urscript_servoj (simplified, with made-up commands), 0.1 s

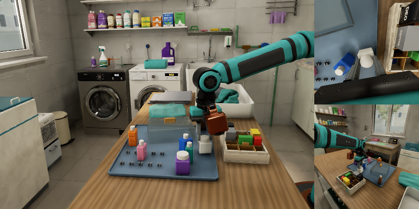R joints -25 4 103 0 73 -84, 628 261 891, 0 0 -100, -94 -33 0, 35. Base. Camera 541 1150 1293, 28 -91 -29, -96 -29 -3
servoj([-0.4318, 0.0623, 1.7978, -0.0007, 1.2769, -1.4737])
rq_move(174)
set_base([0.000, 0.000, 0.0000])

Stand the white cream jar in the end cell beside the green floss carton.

servoj([-0.4318, 0.0508, 1.7360, -0.0008, 1.3510, -1.4737])
rq_move(197)
set_base([0.000, 0.000, -0.0001])
